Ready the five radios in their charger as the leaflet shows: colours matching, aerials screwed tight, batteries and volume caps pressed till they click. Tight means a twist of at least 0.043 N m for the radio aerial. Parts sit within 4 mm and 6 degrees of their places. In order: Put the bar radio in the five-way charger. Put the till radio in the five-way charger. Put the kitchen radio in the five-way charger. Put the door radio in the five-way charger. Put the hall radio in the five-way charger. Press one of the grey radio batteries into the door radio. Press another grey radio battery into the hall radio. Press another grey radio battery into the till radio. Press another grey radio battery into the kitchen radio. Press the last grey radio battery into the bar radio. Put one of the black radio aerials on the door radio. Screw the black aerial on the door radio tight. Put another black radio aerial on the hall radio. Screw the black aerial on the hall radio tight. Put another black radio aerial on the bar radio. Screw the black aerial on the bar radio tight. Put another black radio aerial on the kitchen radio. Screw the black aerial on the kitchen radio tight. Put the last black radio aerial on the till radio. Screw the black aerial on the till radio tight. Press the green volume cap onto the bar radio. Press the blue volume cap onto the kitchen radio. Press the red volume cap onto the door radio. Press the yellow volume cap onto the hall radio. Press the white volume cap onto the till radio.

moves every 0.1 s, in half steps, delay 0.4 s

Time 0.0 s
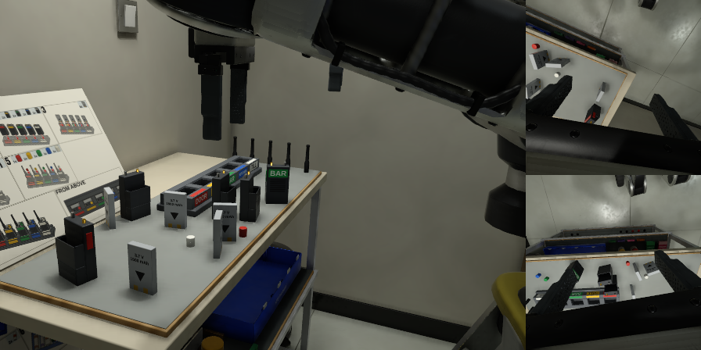C517 R534516453500600500482500402110e594474491 L490525390500600500482500402110e495486320

hold
B500500498
B500500492
B500500484
B500500476
B500500468
R502500501 B500500461
L501500503 B500500454
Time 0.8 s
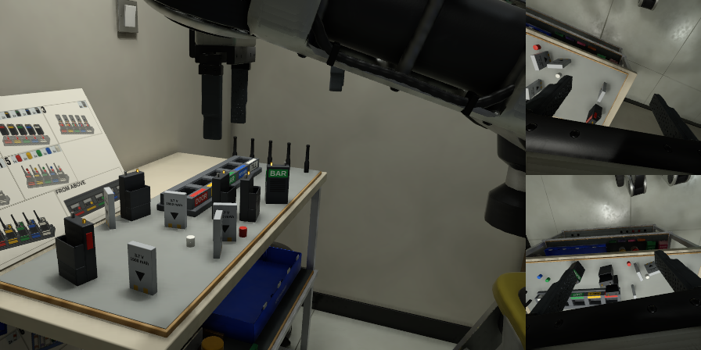C517 R535516454500600500480500402110e595474491 L490526392500600500480500402110e494486321

B500500447
B500500441
B500500436
B500500431
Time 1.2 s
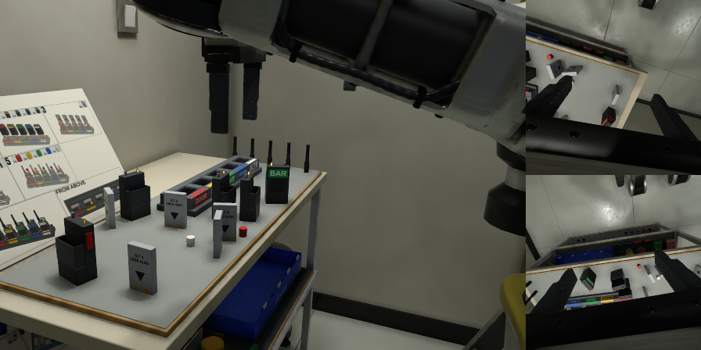C517 R545516459500600500470500405110e607474490 L493526402500600500470500404110e490486330

R502500501 B500500426
B500500422
B500500420
B500500418
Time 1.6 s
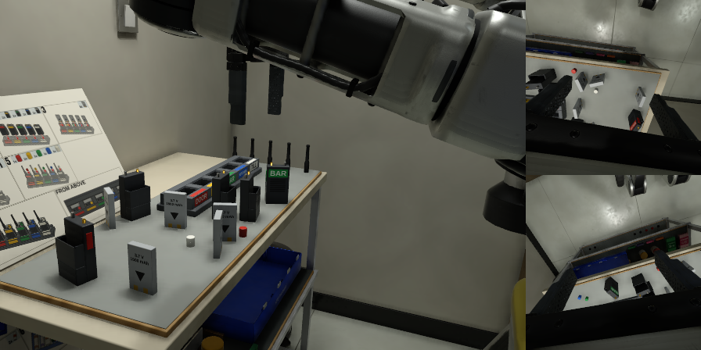C517 R562516466500600500453500411110e627474485 L501526419500600500454500411110e485486347

B500500417
B500500416
B500500417
B500500418
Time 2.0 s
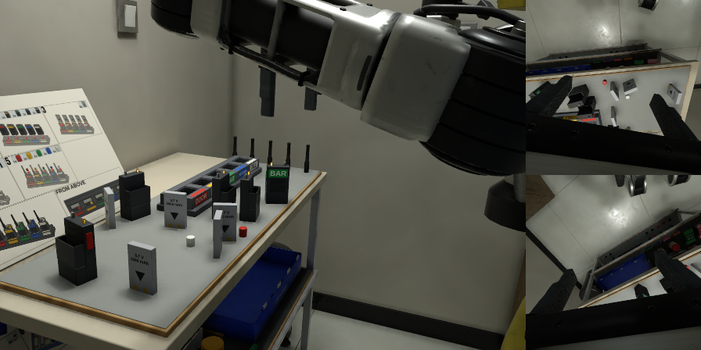C517 R586516469500600500434500425110e653474473 L515526438500600500434500425110e483486372

B500500420
B500500422
B500500425
B500500429
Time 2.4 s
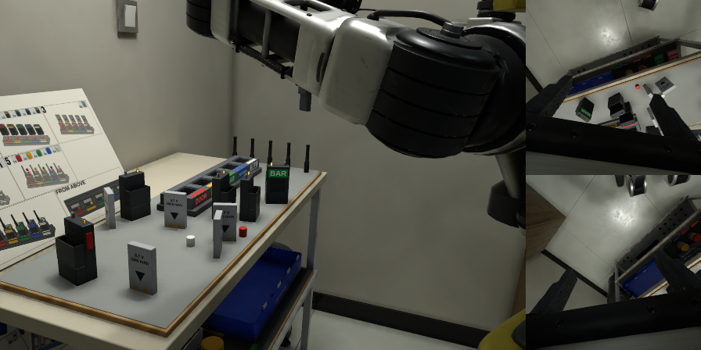C517 R611516467500600500417500444110e678474454 L535526454500600500417500444110e487486398

B500500435
B500500440
B500500446
B500500452
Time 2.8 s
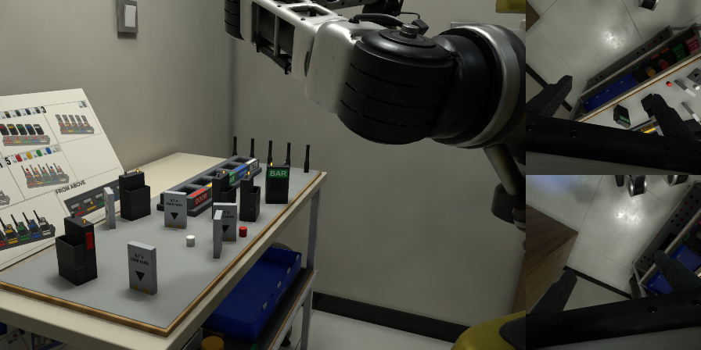C517 R633516459500600500407500464110e695474431 L556526464500600500407500464110e497486421

R499500502 B500500459
B500500467
R497500501 B500500474
B500500482
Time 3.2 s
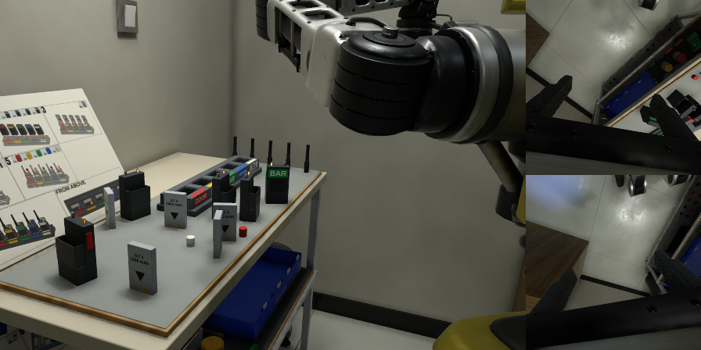C517 R648516450500600500402500481110e705474410 L573525468500600500402500481110e508486437

L498500499 B500500490
B502500497
L497500501 B510500500
B521500501
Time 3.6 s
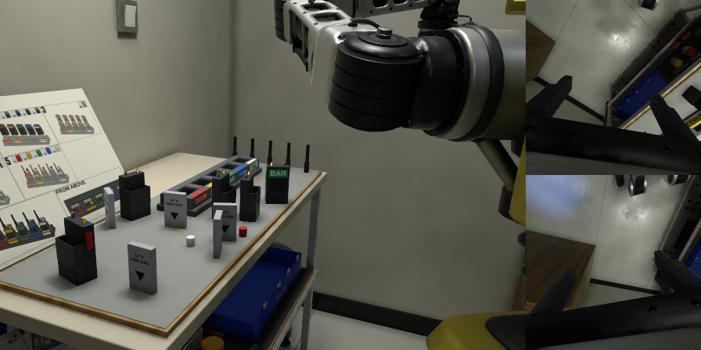C517 R655516444500600500400500490110e708474398 L583525469500600500400500490110e516486445

B533500500
B544500500
B552500500
B559500500
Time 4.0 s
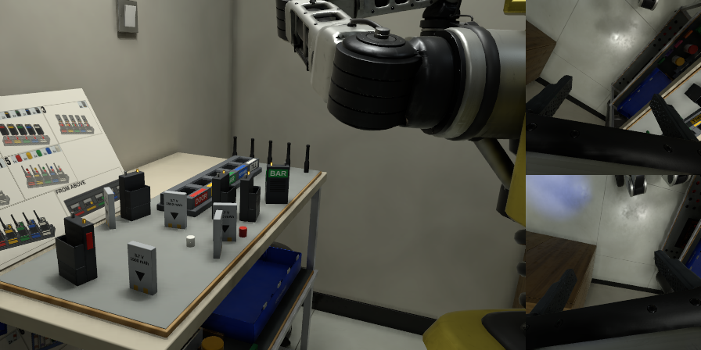C517 R656516446500600500400500491110e708474397 L583525471500600500400500491110e517486447

B563500500
B566500500
B565500500
B563500499
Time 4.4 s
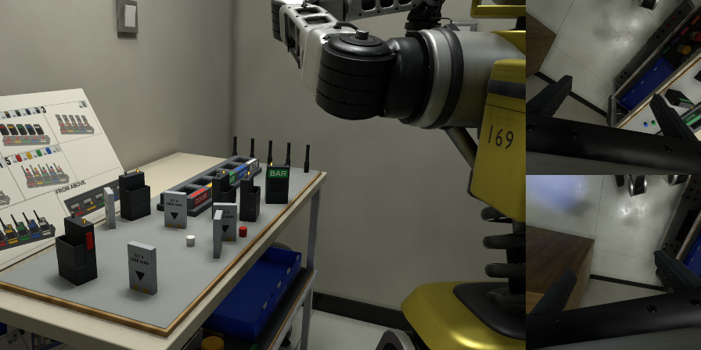C517 R654516466500600500400500491110e707474415 L581525491500600500400500491110e515486465

B559500500
B552500500
B544500500
B534500500
